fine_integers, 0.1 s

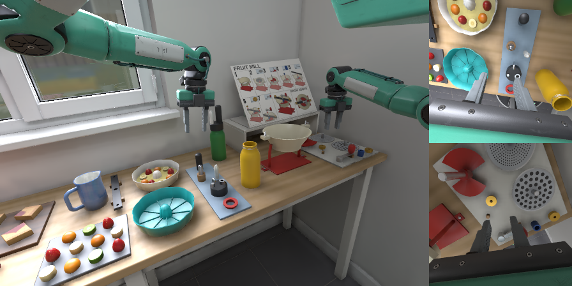R 541 -327 122, -1 1 -100, -21 -98 0, 34. L 499 269 231, -2 12 -99, 8 -99 -12, 46. Base. Camera -135 365 440, 90 -22 -39, -27 -96 -8
54110,-32740,12237,-31183,3376,110,3360,49878,26880,23102,-30163,-1209,166,4641,0,0,0

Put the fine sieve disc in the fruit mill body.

58625,-35515,10750,-31067,4327,-13,3360,51865,31771,20986,-29800,-1453,270,4641,-2,5,3
